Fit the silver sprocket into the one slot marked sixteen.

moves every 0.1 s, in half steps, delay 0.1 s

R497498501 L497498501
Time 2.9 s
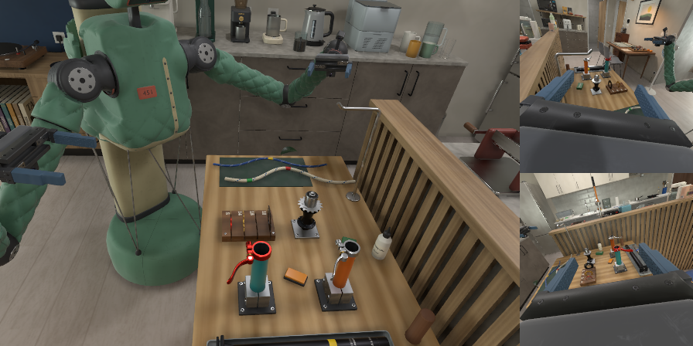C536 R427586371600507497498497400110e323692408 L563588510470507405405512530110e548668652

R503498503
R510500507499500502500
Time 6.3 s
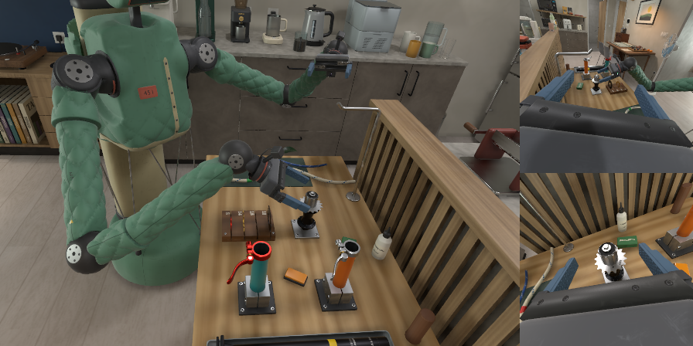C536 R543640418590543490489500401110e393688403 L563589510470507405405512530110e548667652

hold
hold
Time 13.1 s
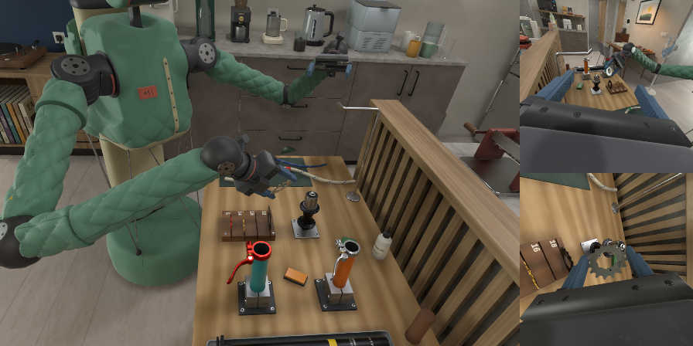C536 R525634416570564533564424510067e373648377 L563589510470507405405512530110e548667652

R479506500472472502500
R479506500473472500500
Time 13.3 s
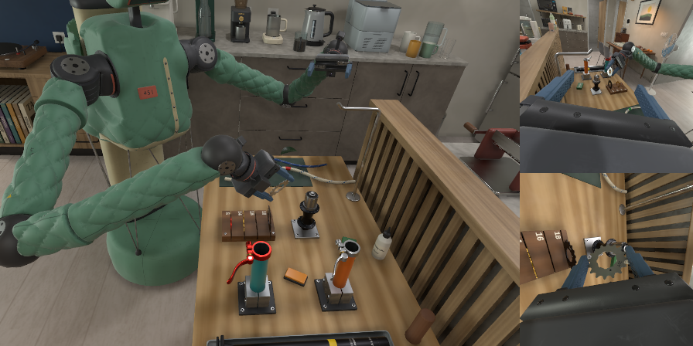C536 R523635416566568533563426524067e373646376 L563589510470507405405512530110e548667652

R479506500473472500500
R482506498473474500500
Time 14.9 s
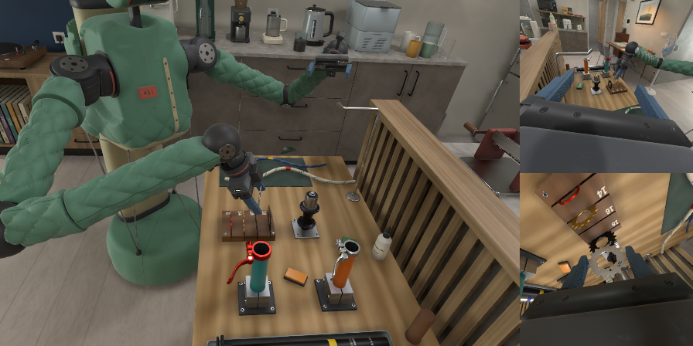C536 R511647415544589512509483598067e371635373 L563589510470507405405512530110e548667652

R498540499475476501500
R498532499479478500500
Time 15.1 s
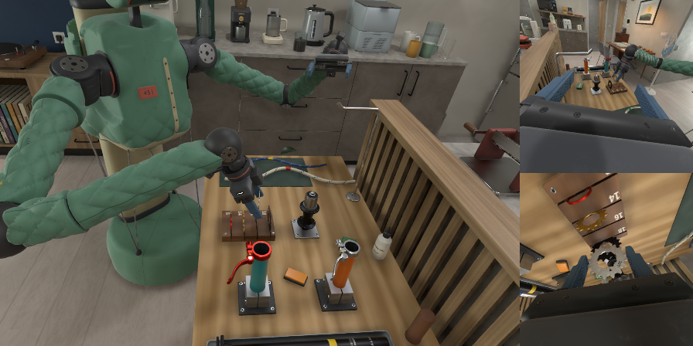C536 R511650415543590508501490599067e371635373 L563589510470507405405512530110e548667652

R496522499485484500500
R496512499492492500500
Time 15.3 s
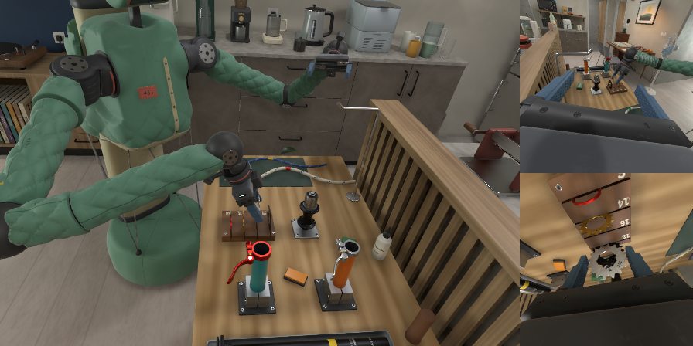C536 R511654415543590505493498600067e371636373 L563589510470507405405512530110e548667652

hold
R497500501498498499500
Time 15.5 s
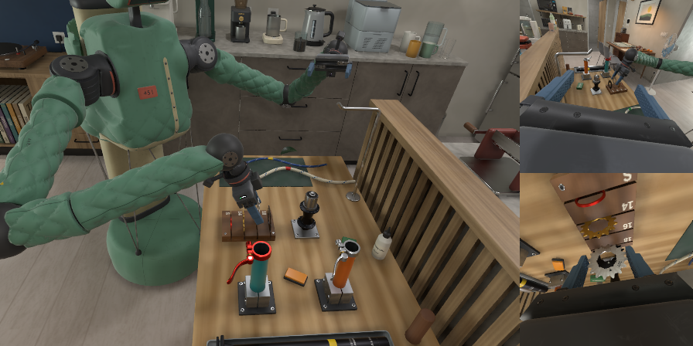C536 R511655415543590504492499600067e371636373 L563589510470507405405512530110e548667652

hold
R497498501500500500500
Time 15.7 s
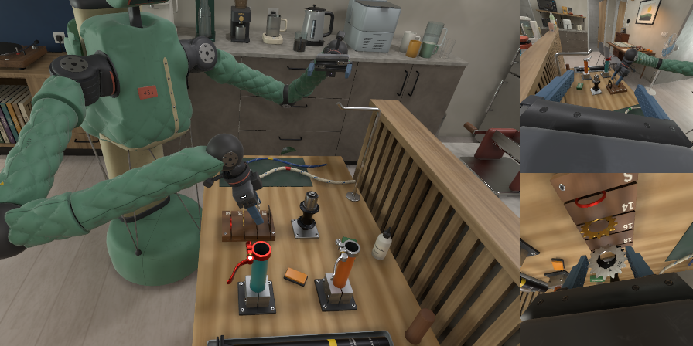C536 R511655415543590504491500600067e371636373 L563589510470507405405512530110e548667652

hold
R497500501
R497504501
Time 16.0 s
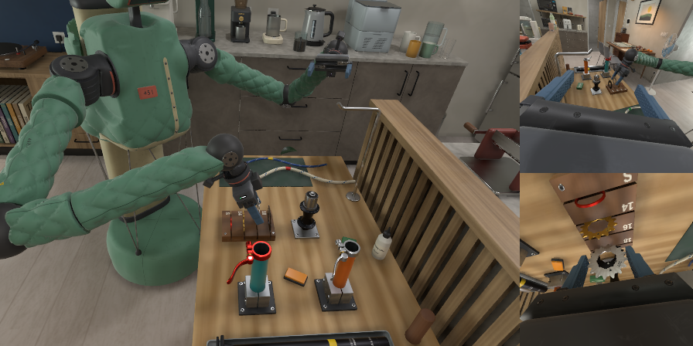C536 R511655415543590504491500600067e371636373 L563589510470507405405512530110e548667652

R497506501
R495508503
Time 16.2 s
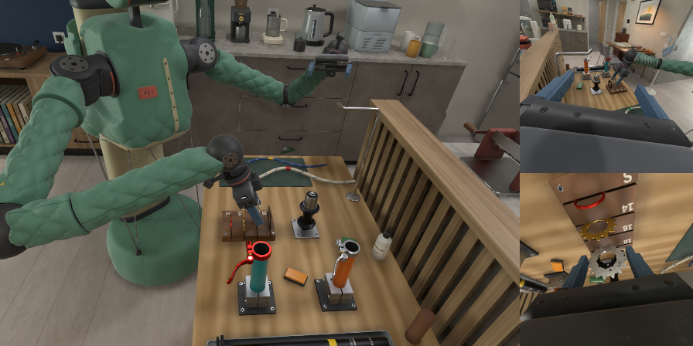C536 R511656415543590504491500600067e371637374 L563589510470507405405512530110e548667652

R495508503
R497508503
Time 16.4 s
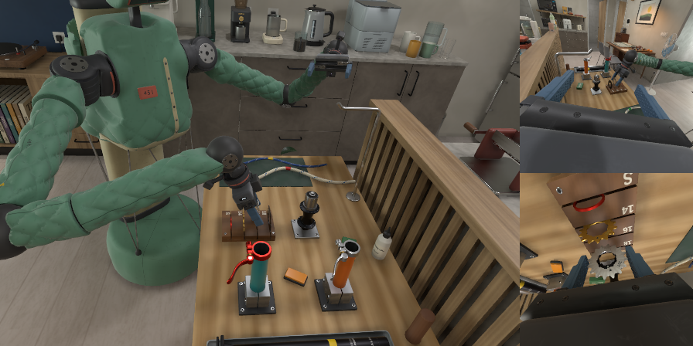C536 R510658415543590504491500600067e371637374 L563589510470507405405512530110e548667652

R497508501
R497508501
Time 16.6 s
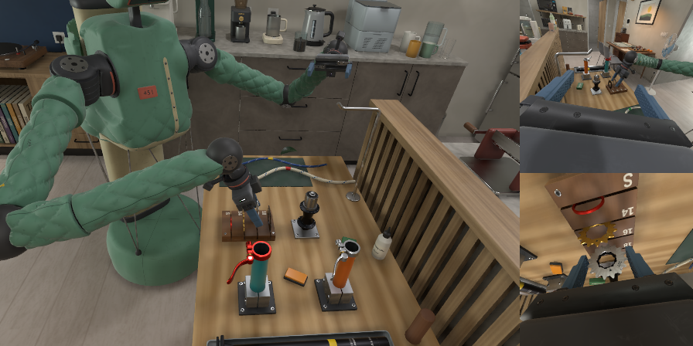C536 R510659416543590504491500600067e371638374 L563589510470507405405512530110e548667652

R497508501
R498508499
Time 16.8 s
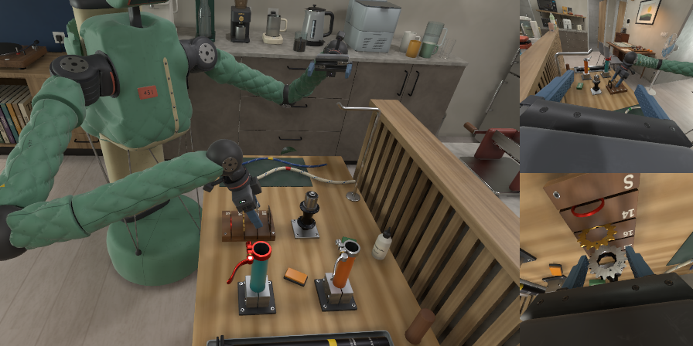C536 R510660416543590504491500600067e371638374 L563589510470507405405512530110e548667652

R498508499
R496508499
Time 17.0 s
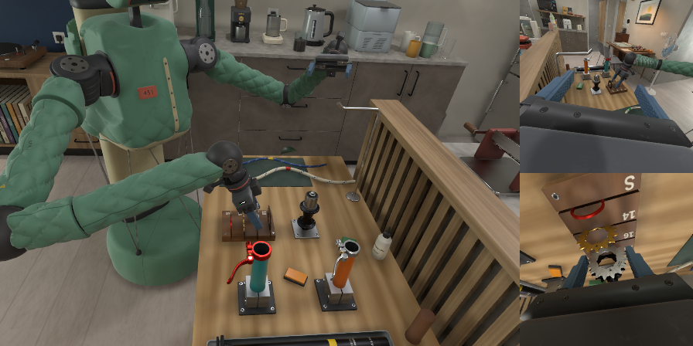C536 R511661416543590504491500600067e371639374 L563589510470507405405512530110e548667652

R498498499
hold
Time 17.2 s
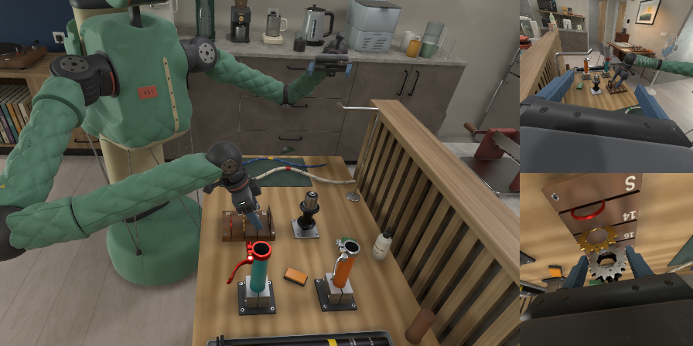C536 R510661416543590504491500600067e370639374 L563589511470507405405512530110e548667652

hold
hold
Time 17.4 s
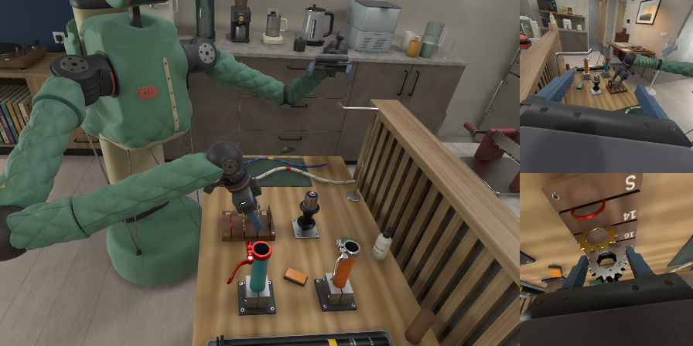C536 R511661415543590504491500600067e370639374 L563589510470507405405512530110e548668652

R496498501
hold
hold
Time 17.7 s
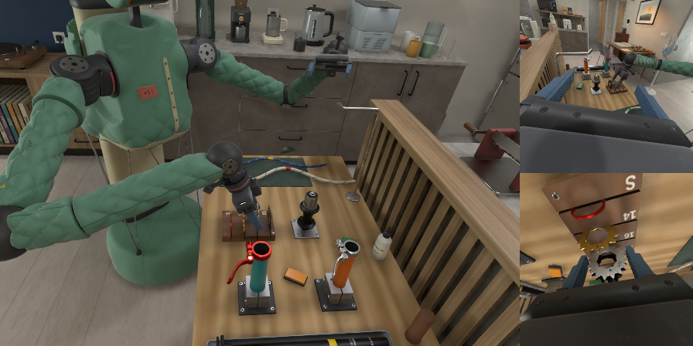C536 R510661416543590504491500600067e370639374 L563589510470507405405512530110e548667652

hold
R497498501499502497500
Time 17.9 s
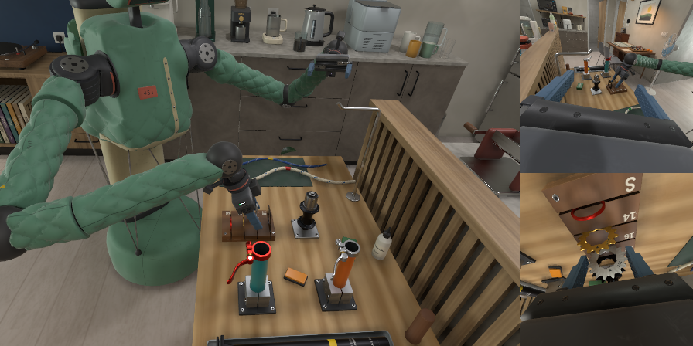C536 R510661416543590504491500600067e370639374 L563589510470507405405512530110e548667652

hold
R496498501
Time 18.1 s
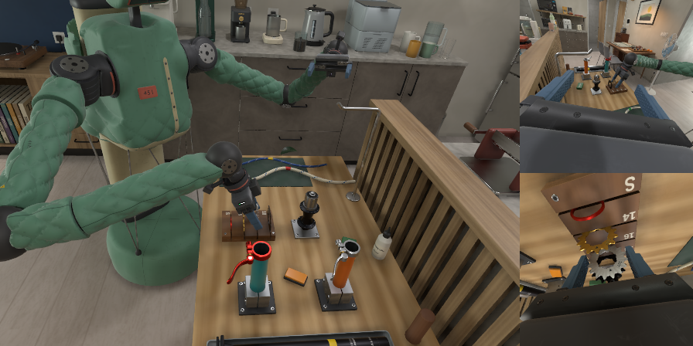C536 R510661416544590503492500600067e370639374 L563589510470507405405512530110e548667652

hold
R496498499
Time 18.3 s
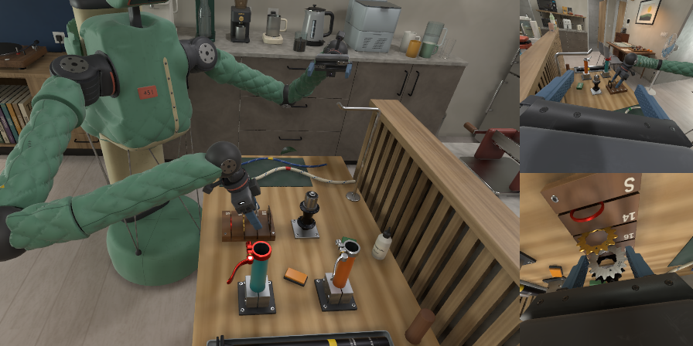C536 R510661416544590503492500600067e370639374 L563589510470507405405512530110e548667652

hold
R498498499
R498500499
R498504499
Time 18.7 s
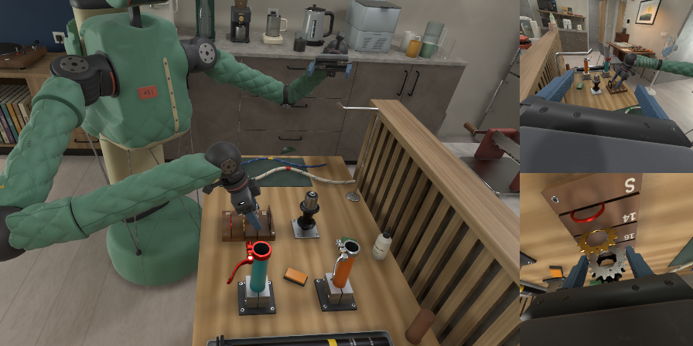C536 R510661416544590503492500600067e370639374 L563589510470507405405512530110e548667652

R497506501
R497506501
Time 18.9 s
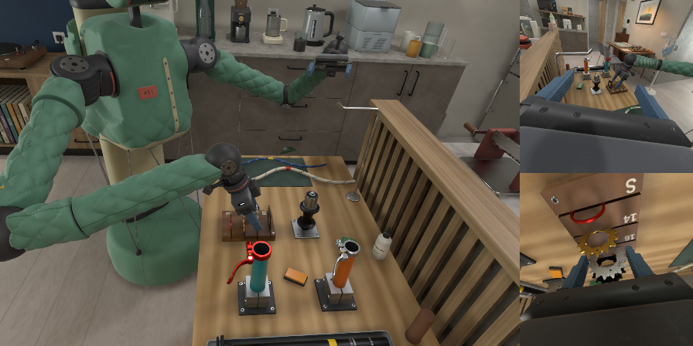C536 R510662416544590503492500600067e370640374 L563589510470507405405512530110e548667652

R498506499
R498506499
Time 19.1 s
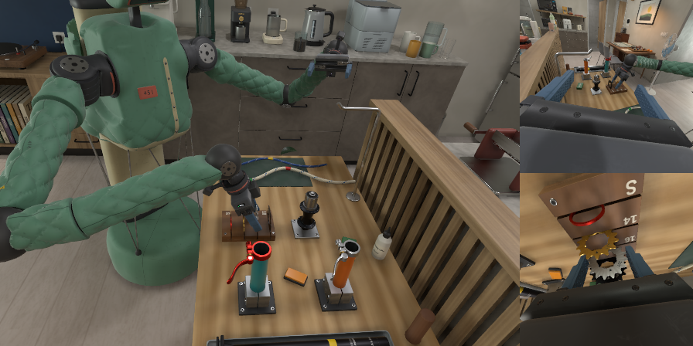C536 R510663416544590503492500600067e369640374 L563589510470507405405512530110e548667652

R497506501
R497506501
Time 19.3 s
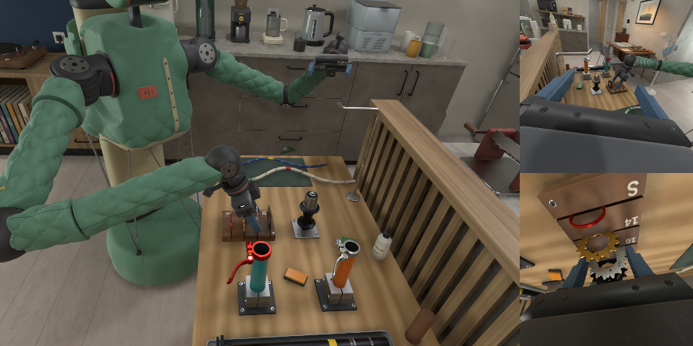C536 R510664416544590503492500600067e369640374 L563589510470507405405512530110e548667652

hold
hold
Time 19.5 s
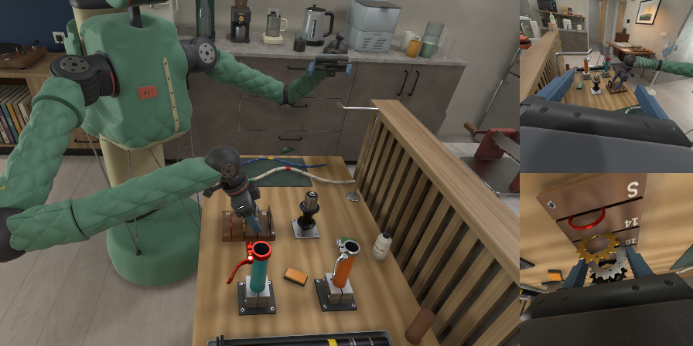C536 R510664416544590503492500600067e369640374 L563589511470507405405512530110e548667652

R498498499500500500500
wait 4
R498498499500500500520
hold
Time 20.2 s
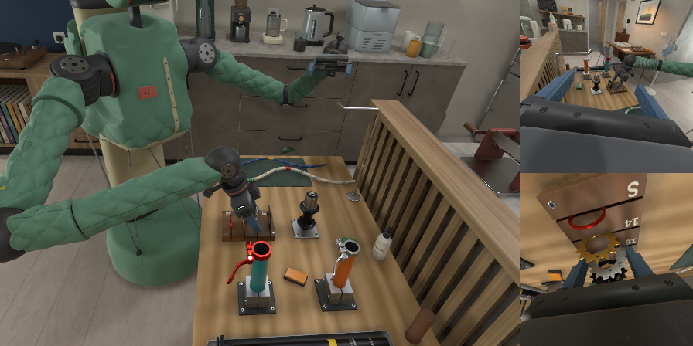C536 R510664416544590503492500600067e369640374 L563589510470507405405512530110e548667652

hold
hold
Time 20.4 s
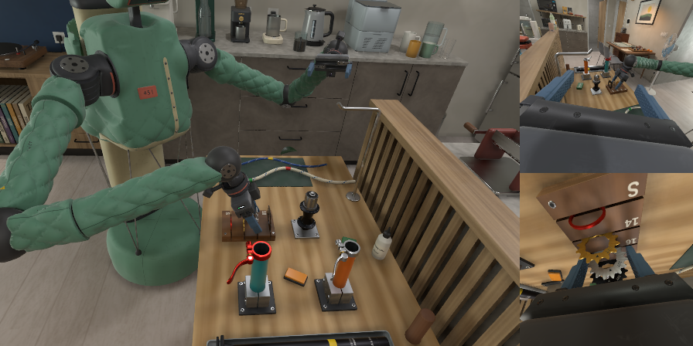C536 R510664415544590503492500600087e369640374 L563589510470507405405512530110e548667652

hold
hold
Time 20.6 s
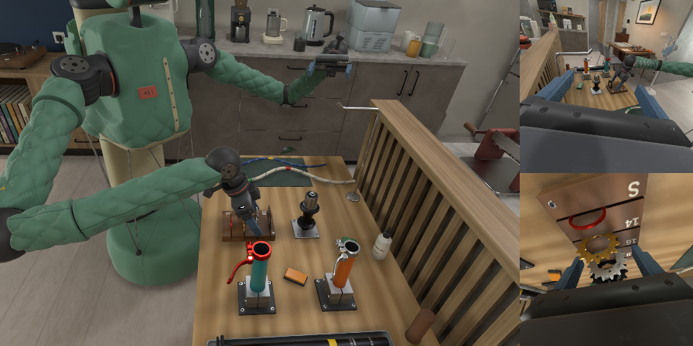C536 R510665415544590503492500600087e369640374 L563589510470507405405512530110e548667652

R496494501
R496490501
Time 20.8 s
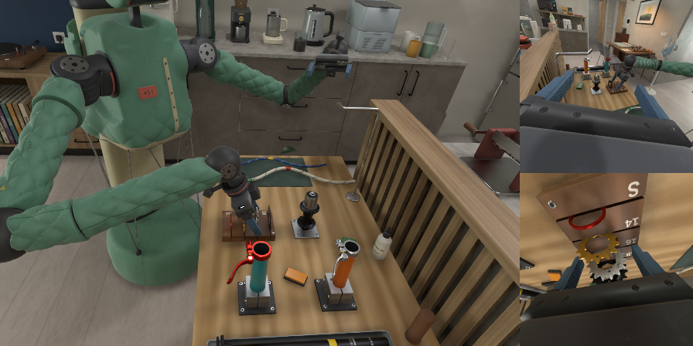C536 R510664416544590503492500600087e369640374 L563589510470507405405512530110e548667652

R494480500
R492464500
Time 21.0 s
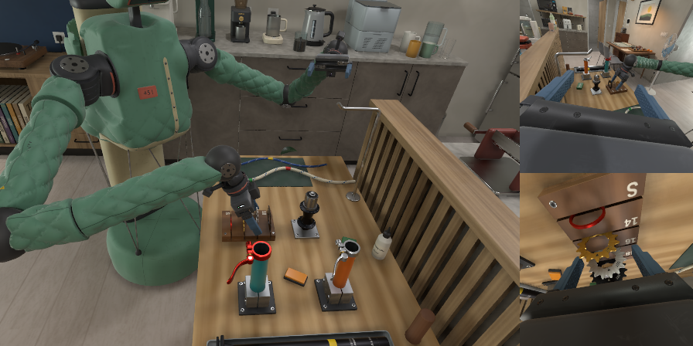C536 R510663416544590503492500600087e369640374 L563589510470507405405512530110e548667652

R490448499
R488438498501500498500
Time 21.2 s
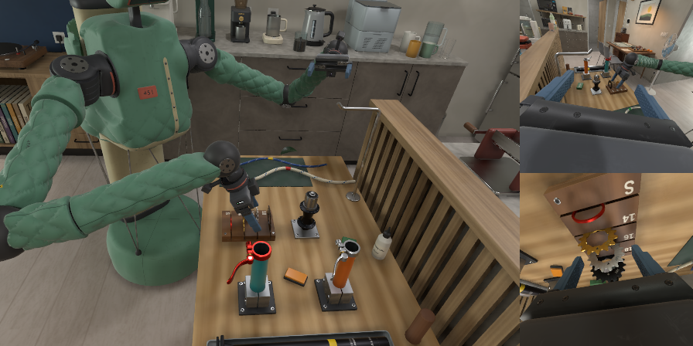C536 R509658415544590503492500600087e369637374 L563589510470507405405512530110e548667652

R484430499500500492507
R477426499501498484500
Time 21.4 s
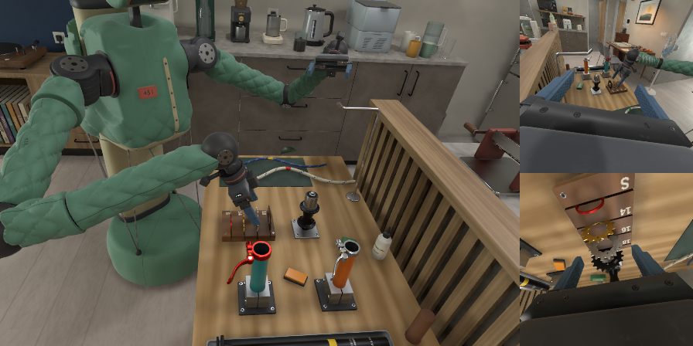C536 R508651415546589503492500600087e368635373 L563589510470507405405512530110e548667652

R471422499501498475515
R465418498504500468500
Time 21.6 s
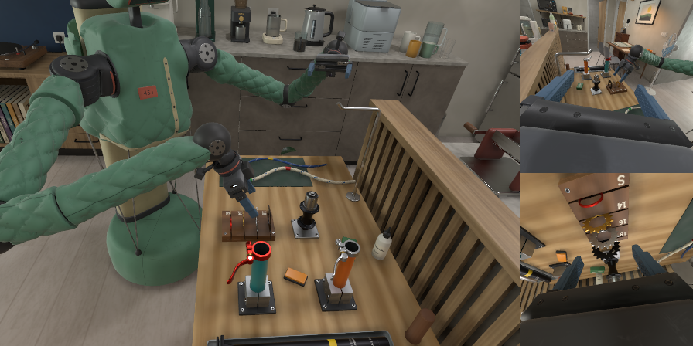C536 R506645415551586504492501600099e366634373 L563589510470507405405512530110e548667652

R465420498504500466506
R467428498502500467500
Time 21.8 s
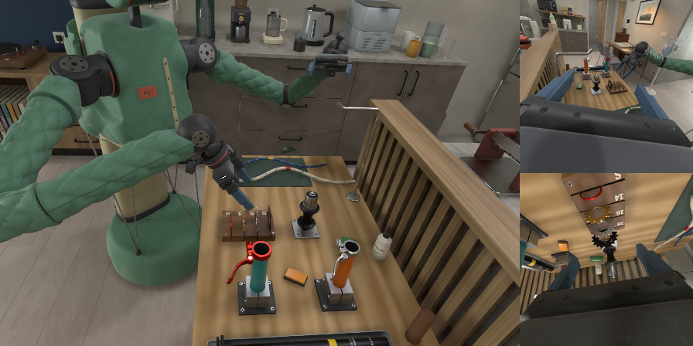C536 R501635415563577505492500600108e354633372 L562588511470507405405512530110e548668652

R473442498502500473500
R481460500502500482500
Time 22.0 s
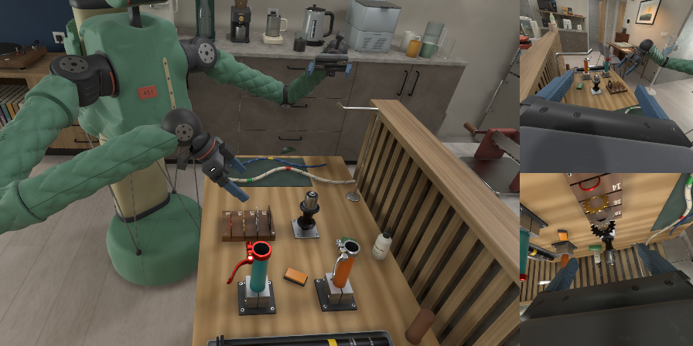C536 R499628415571571505492501600108e348632373 L563588511470507405405512530110e548668652

R490478499501500490500
hold
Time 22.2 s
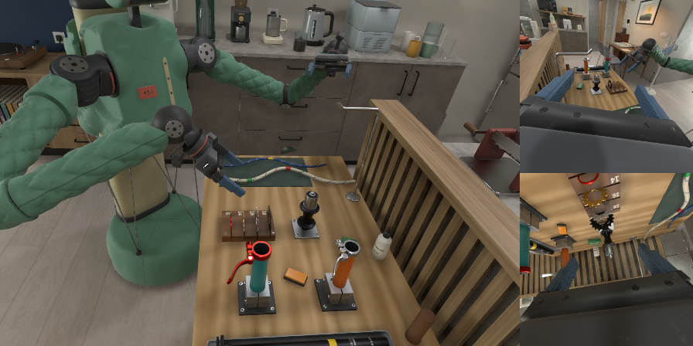C536 R498626415573568505492501600108e346632373 L563589510470507405405512530110e548668652

hold
hold
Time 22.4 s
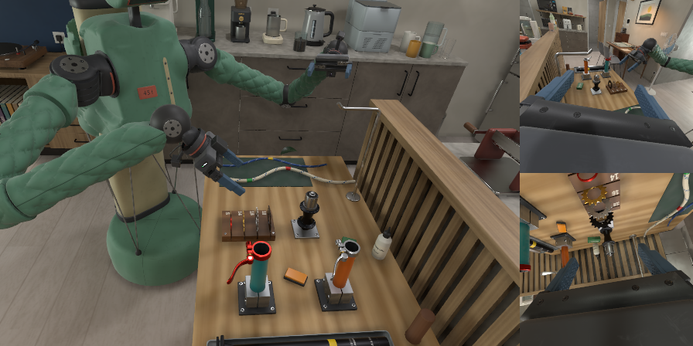C536 R498626415574567505492501600108e346632373 L563589510470507405405512530110e548668652

hold
hold
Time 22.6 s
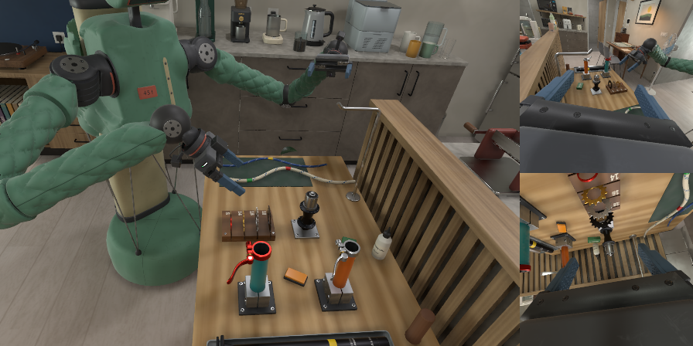C536 R498626415574567505492501600108e346632373 L563589510470507405405512530110e548668652

R496498501
hold
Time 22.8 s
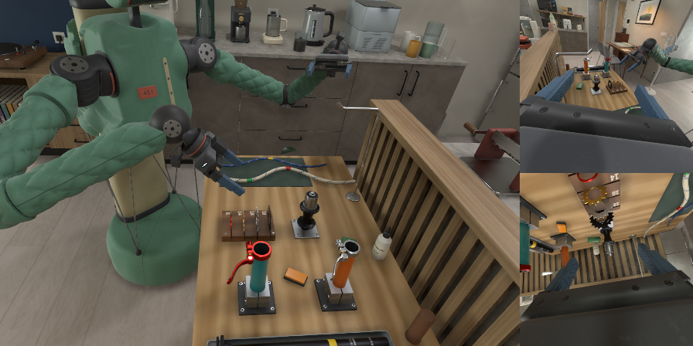C536 R498626415574567505492501600108e346632373 L563589510470507405405512530110e548668652

hold
R498498499
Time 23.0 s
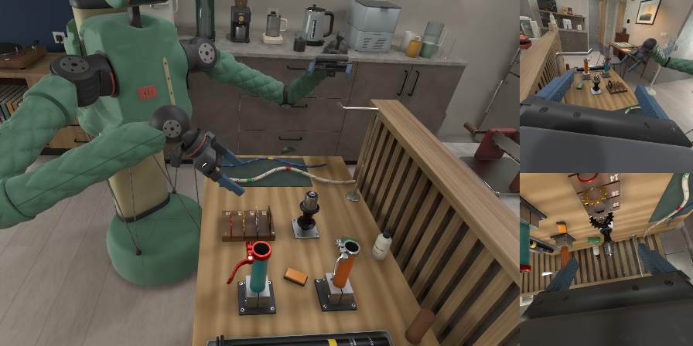C536 R497626415574567505492501600108e346632373 L563589510470507405405512530110e548668652

hold
hold
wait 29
done
